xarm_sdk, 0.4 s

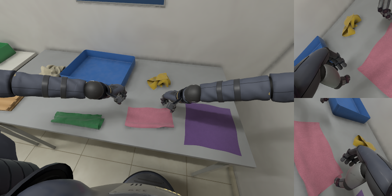R 510 -37 84, -4 -2 -100, 72 69 -4, 49, tips 15 15 125, 21 79 126, 4 79 125, -13 79 122, -28 81 110. L 493 223 112, 5 -1 -100, -96 26 -5, 23, tips 15 -28 124, 21 -66 125, 4 -66 125, -13 -66 122, -28 -68 109. Base. Head 10 52. Camera 124 13 643, 60 11 -79, 17 -98 0
right.set_servo_cartesian([509.9, -37.4, 84.1, -177.5, -0.6, 133.8])
right.set_gripper_position(435)
right.move_thumb(14.6, 14.8, 124.7)
right.move_index(20.8, 78.7, 125.7)
right.move_middle(3.6, 79.1, 125.5)
right.move_ring(-12.7, 79.0, 121.7)
right.move_little(-27.6, 81.1, 109.7)
left.set_servo_cartesian([492.9, 223.2, 111.7, -177.3, -0.1, -105.4])
left.set_gripper_position(202)
left.move_thumb(15.2, -28.0, 124.5)
left.move_index(20.8, -65.8, 125.2)
left.move_middle(4.1, -65.9, 125.0)
left.move_ring(-12.6, -66.3, 121.6)
left.move_little(-27.9, -68.2, 109.2)
base.move(0.0, 0.0, 0.0)
head.move(10.0, 52.1)

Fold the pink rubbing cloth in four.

right.set_servo_cartesian([501.1, -8.8, 79.0, -179.8, -0.3, 147.1])
right.set_gripper_position(599)
right.move_thumb(15.5, 3.8, 124.7)
right.move_index(20.9, 89.9, 125.7)
right.move_middle(3.6, 90.1, 125.5)
right.move_ring(-12.7, 90.5, 121.8)
right.move_little(-26.5, 89.2, 109.7)
left.set_servo_cartesian([475.2, 244.2, 120.7, -171.2, 0.5, -109.2])
left.set_gripper_position(220)
left.move_thumb(15.2, -26.7, 124.5)
left.move_index(20.8, -67.0, 125.2)
left.move_middle(4.1, -67.1, 125.1)
left.move_ring(-12.6, -67.2, 121.6)
left.move_little(-27.9, -68.6, 109.2)
head.move(10.1, 52.1)
